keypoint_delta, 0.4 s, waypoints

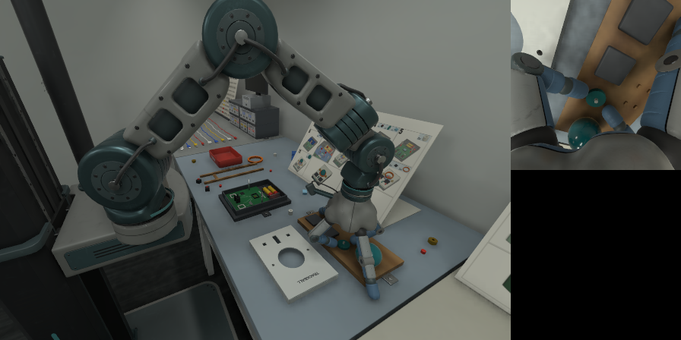R 199 420 411, -1 100 5, 99 0 14, 33, tips 0 -26 127, 124 0 138, 0 26 127, -124 0 139. Base. Camera 1224, -1 45 90, 100 2 0

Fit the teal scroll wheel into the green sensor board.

R500502500510501501491500499t500505500i500500500m500495500r500500499 B500500500
